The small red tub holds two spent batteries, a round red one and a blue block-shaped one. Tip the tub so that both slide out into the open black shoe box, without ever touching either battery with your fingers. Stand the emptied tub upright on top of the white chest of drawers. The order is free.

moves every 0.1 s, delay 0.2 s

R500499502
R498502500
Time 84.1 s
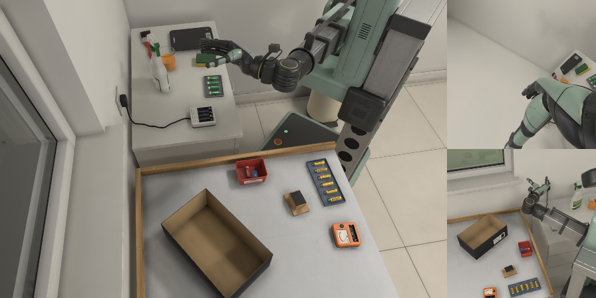C554 R485650444402493483482514597096t515488623i521606624m504606625r487607622e553659447

R497506497502500499500
R494514492505498499500
R492521488509495500500
R491526486513492501500
R491528486517489502500
R494526488519487502500
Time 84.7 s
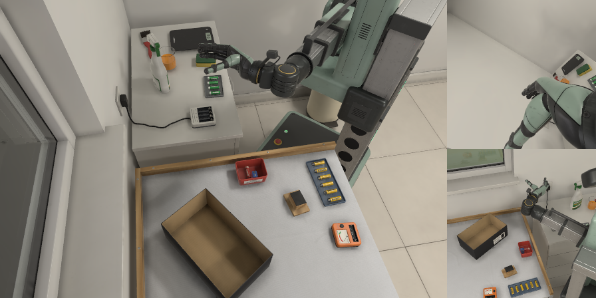C554 R484654442402494481480509598096t515488623i521606624m504606625r487607622e552663445

R496524489520486503500
R498523491520486503500
R500522491519486503500
R501522492519486502500
R502522492520486502500
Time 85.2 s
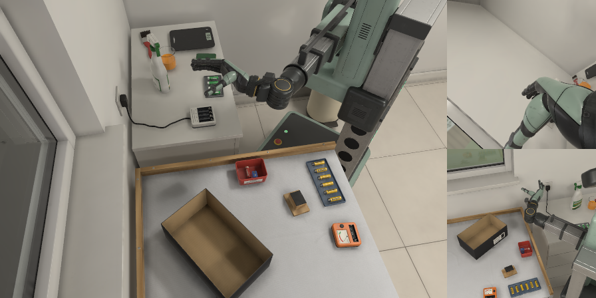C554 R481666435407498463464482592096t515488623i521606624m504606625r487607622e552677450

R503522492520486502500
R505522492520486502500
R507522493520487502500
R508522494520487502500
R508521494520487502500
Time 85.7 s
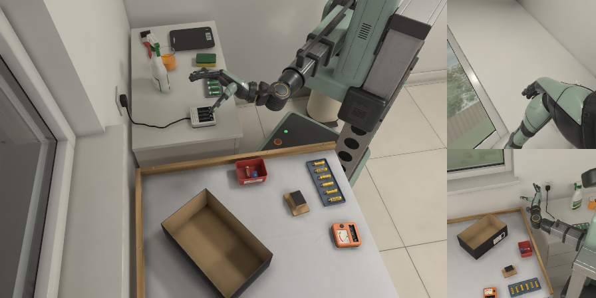C554 R483676430416508446448457574096t515488623i521606624m504606625r487607622e553687459

R509521494520486502500
R511520494520486502500
R512521495520486502500
R513520496520487502500
R514519496520487503500
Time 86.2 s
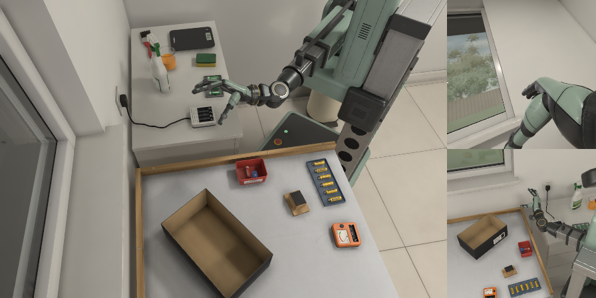C554 R487686426427523435438436547096t515488623i521606624m504606625r487607622e555692468

R515519496520487503500
R515519497520486503500
R516519497520486502500
R517518498520486502500
R518517498520487503500
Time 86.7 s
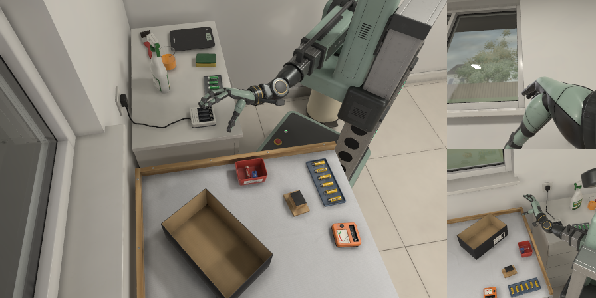C554 R493695423439540432436425514096t515488623i521606624m504606625r487607622e557695476

R518517498520487503500
R518517498520487503500
R518517498520486503500
R519517498520486503500
R519517499520486503500
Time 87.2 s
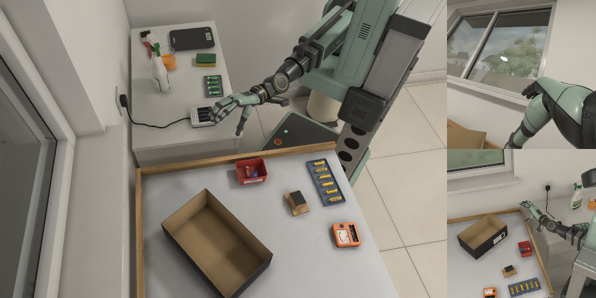C554 R501704422449557436440423479096t515488623i521606624m504606625r487607622e558694482

R519516499519486503500
R519516499519486503500
R519516499519486504500
R520516499520486504500
R520515500520486504500
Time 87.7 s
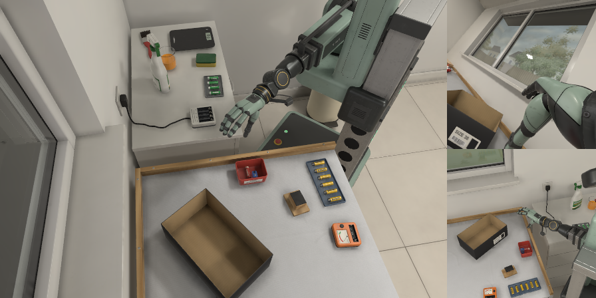C554 R510712421458572445451431446096t515488623i521606624m504606625r487607622e558692484

R519515500519486503500
R519516500519486503500
R519517499519486503500
R519516500520486503500
R519516500520486503500
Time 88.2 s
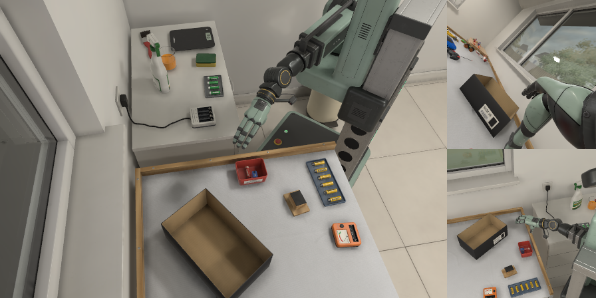C554 R518720421463584460469448421096t515488623i521606624m504606625r487607622e559690483

R518516501520486503500
R518517500519486502500
R518517500519486502500
R518518501519486502500
R517520501519486504500
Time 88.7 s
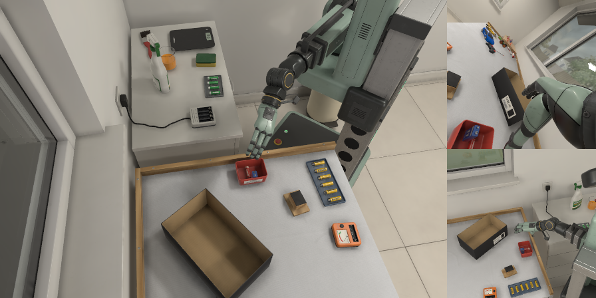C554 R526728421465591478489472405096t515488623i521606624m504606625r487607622e560687479

R518523501519486504500
R516528502518487504500
R514533503516489503500
R508533503512492502500
R503526502508496501500
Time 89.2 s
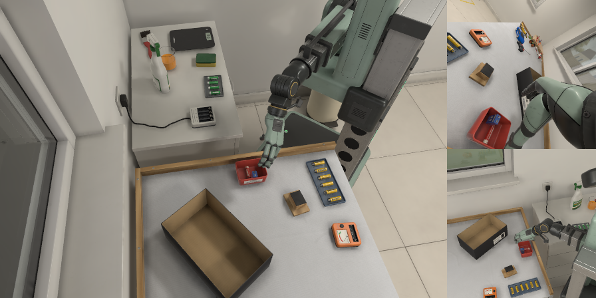C554 R534737421462593496510500400096t515488623i521606624m504606625r487607622e561688471

R500516502
R499507502
hold
hold
hold
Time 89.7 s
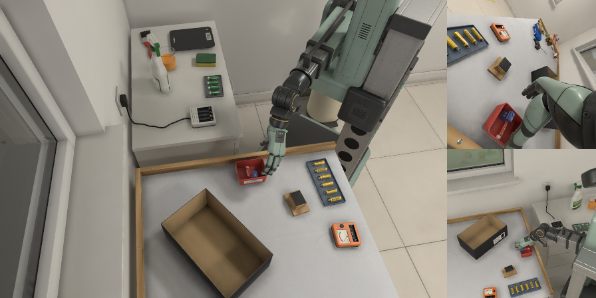C554 R535748422460592505516512402096t515488623i521606624m504606625r487607622e562694467

hold
hold
R499498502
hold
hold
R500498502
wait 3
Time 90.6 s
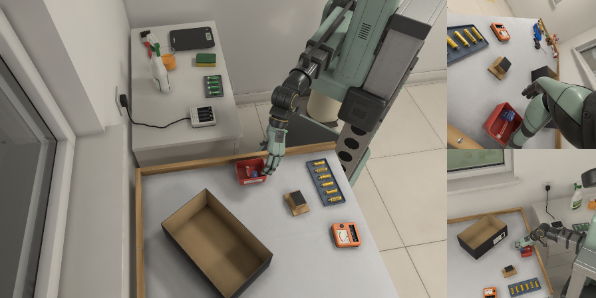C554 R535748422460592505516512402096t515488623i521606624m504606625r487607622e561694467

R499502502t500501500i500499500r500498500
R497507502t500507502i500496501m500498500
R494516502499500499500t500501500i500499500m500499500r500499500
R491524502m500498500r500499500
R487531503t500498500i500501500
R485536503
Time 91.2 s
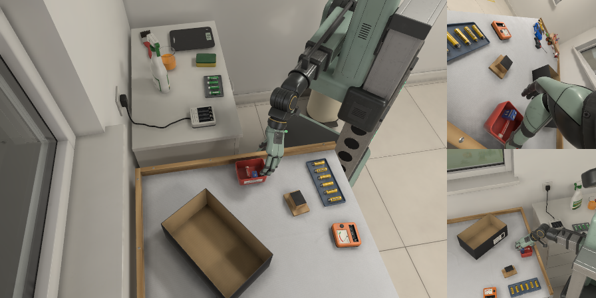C554 R534751423461592504516511402096t515491624i521603625m504605625r488605622e561696467

R485534503499500500500
R487530502
R491521502
R494514502
R496507502
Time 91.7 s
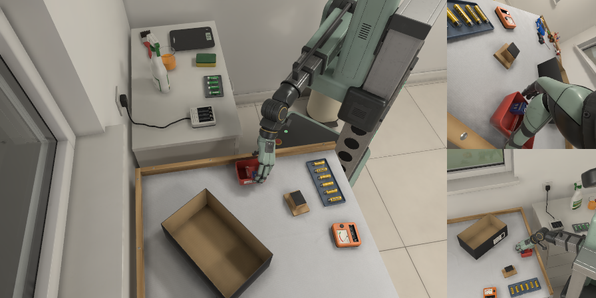C554 R528765423461592503516510402096t515490624i521604625m504604625r488604622e555708467

hold
hold
Rt500504501i500499500m500498500r500498500
Rt500507501m500495500r500495500
Rt500510500m500492500r500492500
Rt500510500m500490500r500490500
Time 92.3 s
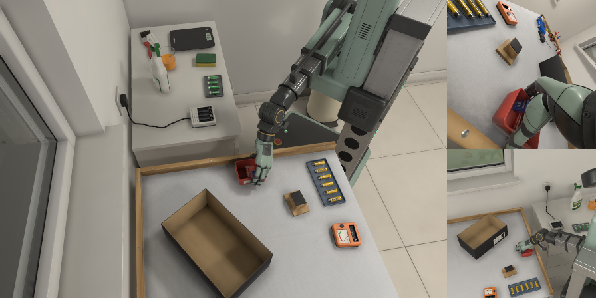C554 R527768423461592503516510402096t515491624i521604625m504604625r488604622e554711467

Rt500503500m500495500r500495500
Rt500506501i500494502m500498500r500499500
Rt500524500i500485503m500495500r500497500
Rt501540496i499476503m500490500r500495500
Rt502545494i499475502m500487500r500493501
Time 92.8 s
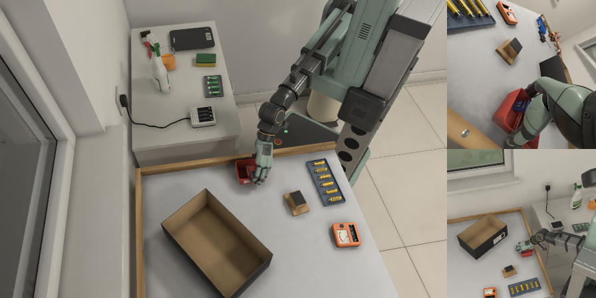C554 R527768423461592503516510402085t516499624i521602625m504596625r488595622e554711467

Ri499479502r500493501
Rt501543494
hold
Ri500480502
hold
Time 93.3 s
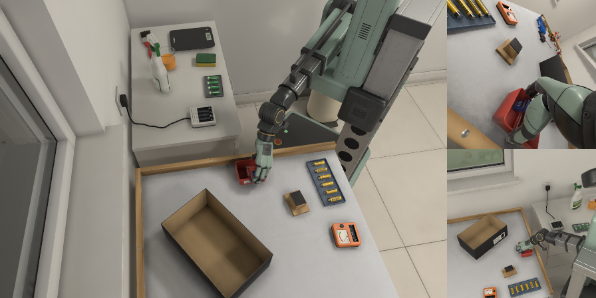C554 R527768423461592503516510402079t516502625i520597626m504595625r487595622e554711467

R500498501
R500493501
R500487500
R498475497
R495464493
R491453484
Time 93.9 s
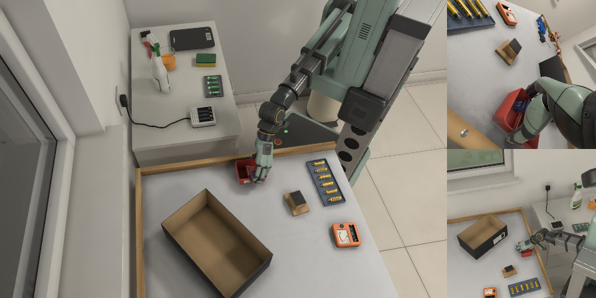C554 R527767423461592503516511402079t516502625i521597626m504595625r487595622e554710467

R486448476500499500500
R481449468500497500500
R477453462500495500500
R474459458500493500500t499543494r501493500
R472465454499492500500
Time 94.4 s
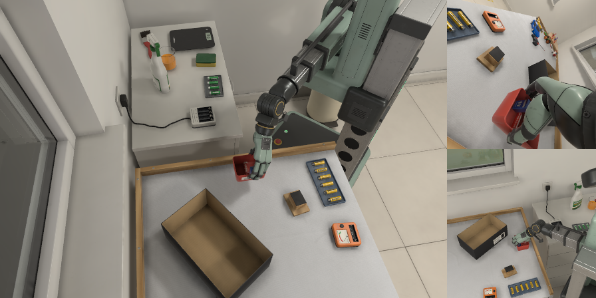C554 R523749416461592503518511402079t516502625i521597626m504595625r487595622e550696460

R470471451499492500500
R469477449499492500500
R468483448500492500500
R468488448500492500500
R471493451499494501500
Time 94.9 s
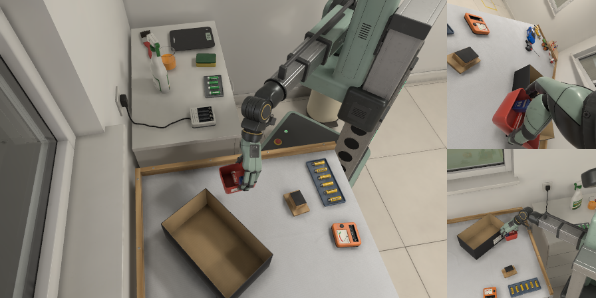C554 R512735396461592499528510405079t514502625i521597626m504596625r488595621e536684442

R475496456499496501500
R482499468
R488499479t502543494i500481502
R494499490
hold
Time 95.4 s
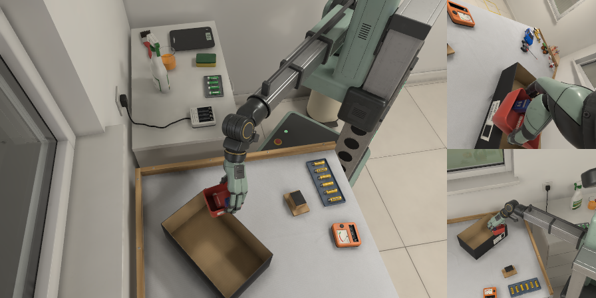C554 R500733375461592496536511407079t514502625i521597626m504596625r488595621e522682422

hold
hold
R500496501501500497500
R500494500502501494500
R499490498504503488500
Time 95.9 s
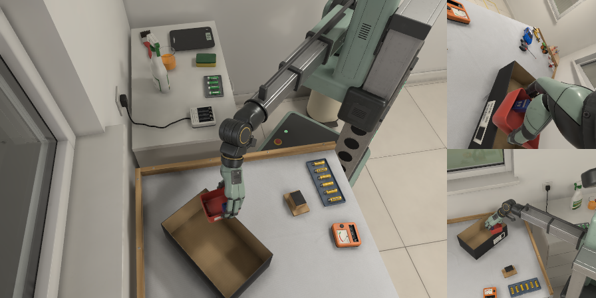C554 R499733373461592496536511407079t515502625i521597626m504596625r488595621e521682419

R498487496505505484500
R498485494506508480500
R497485492506511480500
R497487490505514480500
R496489489504515481500
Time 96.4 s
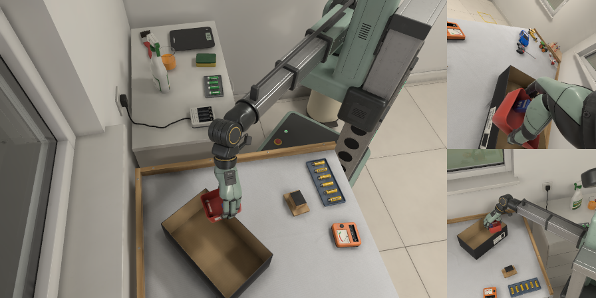C554 R499729371480598504532510406079t515502625i521597626m504596625r488595621e514678415

R495492488503516481500
R494494488502516481500
R493496488501516481500
R493498489500516482500
R491499489499516482500t503543494r500492501
